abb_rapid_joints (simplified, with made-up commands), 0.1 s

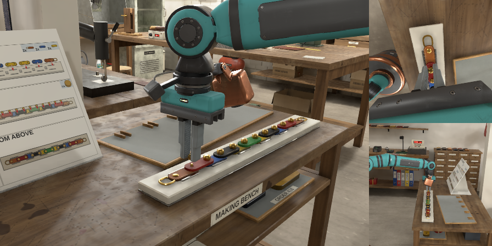R joints -9 11 89 0 80 112, 756 115 60, 0 0 -100, 97 -22 0, 14. Camera 512 704 333, 38 -87 -32, -91 -41 2
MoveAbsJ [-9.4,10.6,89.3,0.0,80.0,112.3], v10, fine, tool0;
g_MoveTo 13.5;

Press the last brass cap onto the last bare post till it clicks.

MoveAbsJ [-9.3,10.5,89.4,-0.1,79.9,112.3], v10, fine, tool0;
g_MoveTo 0.0;
